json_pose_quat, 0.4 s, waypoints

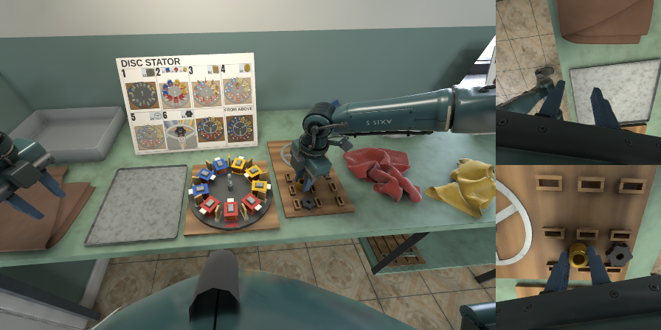R 476 -203 36, 0 0 -100, -97 -25 0, 27. L 393 364 148, 1 0 -100, 93 -37 1, 41. Base. Camera 109 -9 507, 69 -7 -72, -11 -99 0
{"right": {"position": [0.476, -0.203, 0.036], "rotation": [0.000, -0.791, 0.612, 0.000], "gripper": 0.027}, "left": {"position": [0.393, 0.364, 0.148], "rotation": [0.002, 0.826, 0.563, 0.002], "gripper": 0.041}, "base": [0.000, 0.000, 0.000]}

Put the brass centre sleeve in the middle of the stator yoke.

{"right": {"position": [0.476, -0.203, 0.043], "rotation": [0.001, -0.791, 0.612, 0.000], "gripper": 0.016}}
